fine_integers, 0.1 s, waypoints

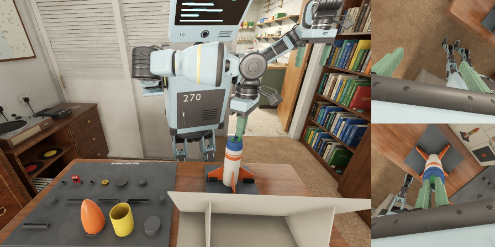R 482 6 246, -1 -1 -100, 62 -79 0, 9. L 316 392 421, 0 0 -100, 0 -100 0, 110. Base. Camera 910 -275 521, -87 20 -45, 23 97 -2
48244,575,24567,29684,10245,-229,907,31637,39177,42071,31416,-6,9,11000,0,0,0

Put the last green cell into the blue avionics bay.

48254,570,23774,29703,10247,-58,5,31636,39145,42117,31413,6,0,11000,-15,29,-5
